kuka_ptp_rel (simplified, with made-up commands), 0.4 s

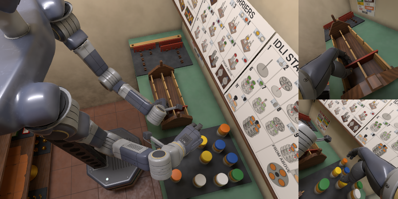R joints 5 16 32 108 45 -93 -55, 479 -265 242, 32 20 -93, 80 48 37, 71, tips 15 4 125, 23 90 126, 6 90 125, -10 40 66, -21 39 60. L joints -45 36 -12 50 -29 -105 142, 454 -36 59, 29 -2 -96, -7 -100 0, 13, tips 15 -33 125, 24 -62 125, 7 -61 125, -10 -42 57, -22 -42 52. Torso joints 753. Base. Camera 308 -485 944, 6 52 -85, 97 -22 -6

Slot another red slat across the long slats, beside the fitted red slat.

R: GRIP(71.5)
L: PTP_REL {A1 0.22, A2 -0.69, A3 -0.12, A4 1.95, A5 -0.18, A6 -0.39, A7 -0.46}
L: GRIP(16.2)
L: SET_middle({middle_x -1.0, middle_y -0.3, middle_z 0.0})
L: SET_ring({ring_x 0.1, ring_y 0.1, ring_z 3.5})
L: SET_little({little_x 1.3, little_y 2.3, little_z 4.9})
